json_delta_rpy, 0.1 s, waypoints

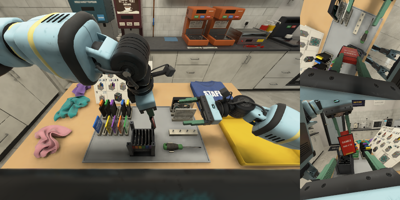R 380 -139 245, 2 99 -17, 98 1 18, 88. L 359 1 293, 18 -17 -97, -97 -19 -15, 39. Base. Head 0 46. Camera 115 0 588, 69 0 -72, 0 -100 0

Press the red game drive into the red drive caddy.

{"right": {"position": {"x": 0.1, "y": 0.5, "z": -0.2}, "rotation": {"roll": -0.1, "pitch": 0.1, "yaw": -0.2}}, "left": {"position": {"x": -2.8, "y": 8.7, "z": -2.3}, "rotation": {"roll": 1.6, "pitch": -1.4, "yaw": -9.5}, "grip": 0.27}, "base": {"forward": 0.0, "left": -0.1, "turn_left": 0.0}, "head": {"pan": 1.0, "tilt": -0.2}}
